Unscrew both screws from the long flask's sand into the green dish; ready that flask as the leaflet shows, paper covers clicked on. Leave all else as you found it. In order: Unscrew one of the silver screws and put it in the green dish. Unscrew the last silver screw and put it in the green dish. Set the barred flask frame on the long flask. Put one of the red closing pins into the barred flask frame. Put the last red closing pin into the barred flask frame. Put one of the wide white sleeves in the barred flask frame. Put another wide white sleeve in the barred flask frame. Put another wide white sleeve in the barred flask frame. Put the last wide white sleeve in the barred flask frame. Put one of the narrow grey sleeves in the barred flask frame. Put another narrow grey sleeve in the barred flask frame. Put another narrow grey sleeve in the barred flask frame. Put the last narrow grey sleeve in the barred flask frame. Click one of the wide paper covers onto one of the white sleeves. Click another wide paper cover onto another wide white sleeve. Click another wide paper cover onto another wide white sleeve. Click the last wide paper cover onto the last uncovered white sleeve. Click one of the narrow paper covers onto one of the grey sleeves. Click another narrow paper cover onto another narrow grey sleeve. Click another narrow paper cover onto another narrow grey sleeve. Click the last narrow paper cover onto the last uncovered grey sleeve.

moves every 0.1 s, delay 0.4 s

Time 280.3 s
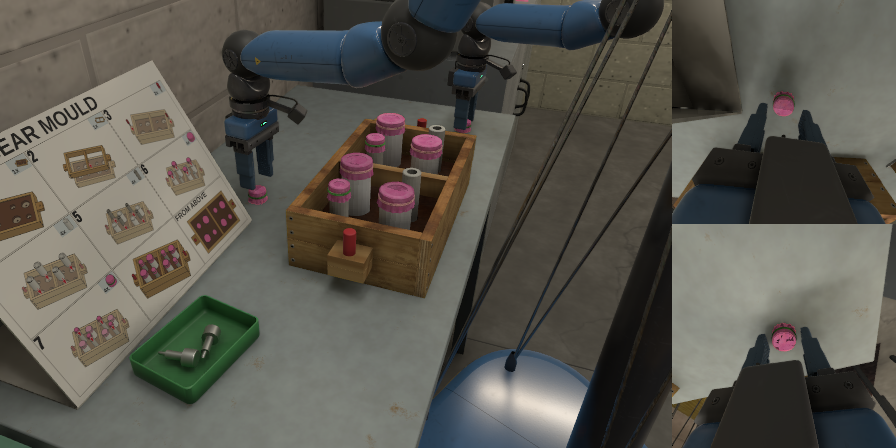C534 R574635558500600499549501587047e624557499 L462629479500600499548500588047e525549435

hold
hold
R500499500
R498495495
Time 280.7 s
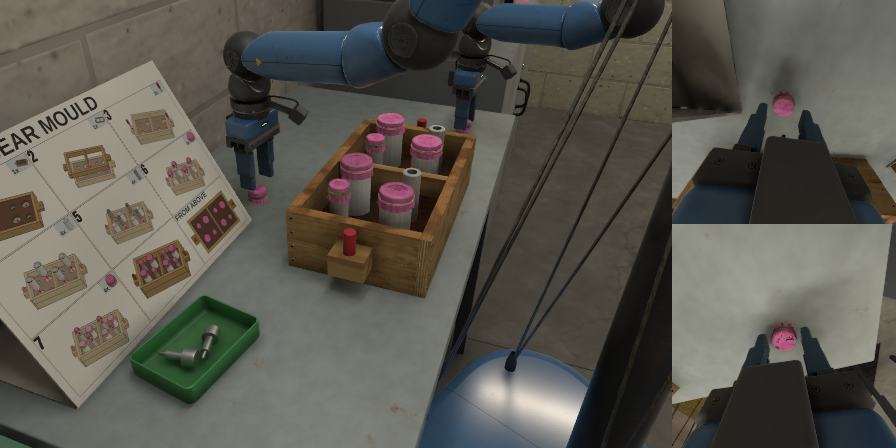C534 R574635558500600499549501587047e624557499 L462629479500600500548500588047e525550435

R495489488
R491483477
R486478467
R484475460
